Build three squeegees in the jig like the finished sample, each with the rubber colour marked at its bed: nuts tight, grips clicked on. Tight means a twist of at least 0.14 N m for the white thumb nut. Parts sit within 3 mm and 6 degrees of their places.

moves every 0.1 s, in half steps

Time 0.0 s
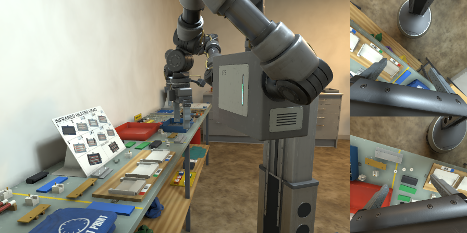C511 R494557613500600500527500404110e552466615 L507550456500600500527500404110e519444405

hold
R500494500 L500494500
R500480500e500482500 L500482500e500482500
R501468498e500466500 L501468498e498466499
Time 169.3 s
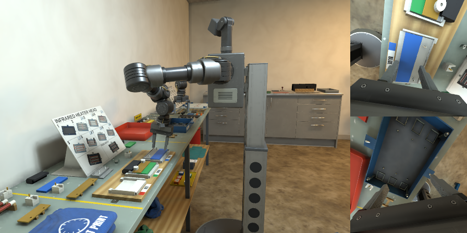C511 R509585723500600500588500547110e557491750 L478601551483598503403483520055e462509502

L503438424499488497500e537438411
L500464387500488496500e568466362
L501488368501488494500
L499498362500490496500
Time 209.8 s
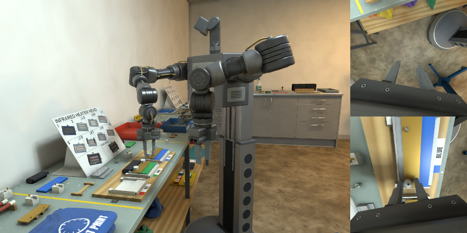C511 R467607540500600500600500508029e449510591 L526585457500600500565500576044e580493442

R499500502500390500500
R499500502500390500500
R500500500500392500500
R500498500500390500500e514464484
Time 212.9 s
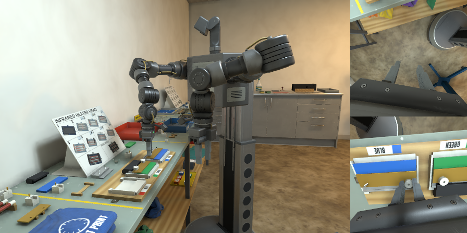C511 R467607540500600500494500400020e452500588 L526585457500600500566500576044e580493442

R499500502500524500500
R499500502500550500500
R499500502500580500500
R499500502500602500500
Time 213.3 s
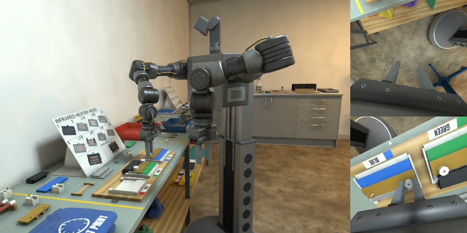C511 R467607540500600500454500411020e451503589 L526585457500600500566500576044e580493442

R499500502500612500500
R499500502500614500500
R499500502500614500500
R499500502500614500500
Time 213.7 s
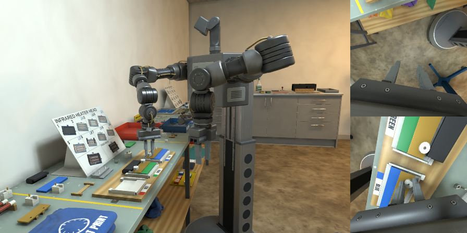C511 R466607540500600500404500473020e449509591 L526585457500600500566500576044e580493442

R499500502500614500500
R501500503500614500500e498516504
R501500503500614500500e500508500
R502500501500614500500e502498496
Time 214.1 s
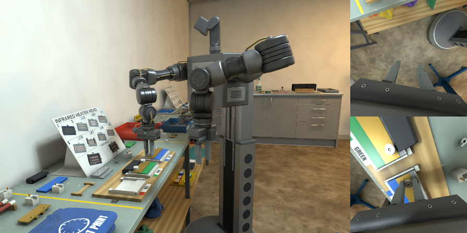C511 R466607540500600500414500552020e448513592 L526585457500600500565500576044e580493442

R502500501500614500500
R502500501500616500500e501498498
R502500501500616500500e502496496
R502500501500612500500e502494496
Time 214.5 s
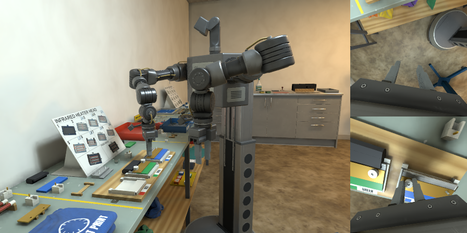C511 R466607540500600500479500598020e448513592 L526585457500600500566500576044e580493442

R502502501500614500500e501504498
R502502501500616500500e501502498
R502502501500616500500e501500498
R503502499500614500500e501502503
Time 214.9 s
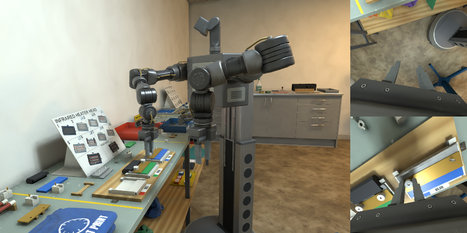C511 R466607540500600500558500582020e448513592 L526584457500600500566500576044e580493442

R501502498500614500500e501502503
R501502498500614500500e501502498
R501502498500616500500e501498498
R501502498500614500500
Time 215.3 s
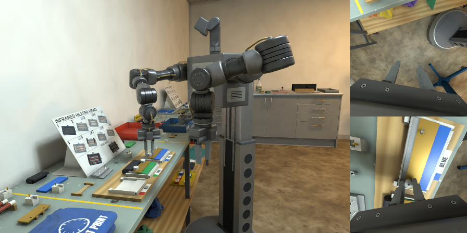C511 R467607540500600500599500514020e448513592 L526584457500600500566500576044e580493442

R501502498500616500500e501502498
R500502500500614500500
R500502500500598500500e499508502
R498502499500572500515
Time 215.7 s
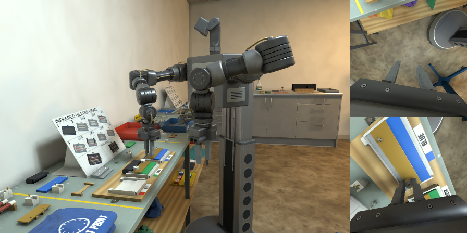C511 R467607540500600500583500444020e448515593 L526584457500600500565500576044e580493442

R498502499500520500509
R498502499500468500500
R500500500500426500500
R502498501500402500500
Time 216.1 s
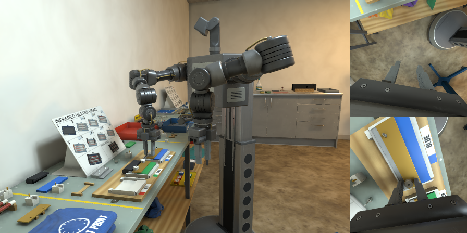C511 R467607540500600500595500469029e448514592 L526585457500600500565500576044e580493442

R500498500500392500500e504468495
R500500500500392500500
R500500500500392500500
R499500502500390500500e506468487
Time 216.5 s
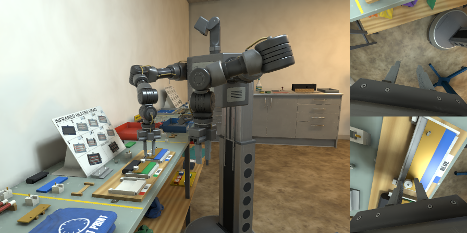C511 R467607540500600501589500545029e449509590 L526585457500600500566500576044e580493442

R499498502500390500500
R502498501500390500500
R500500500500390500500
R498500499500392500500
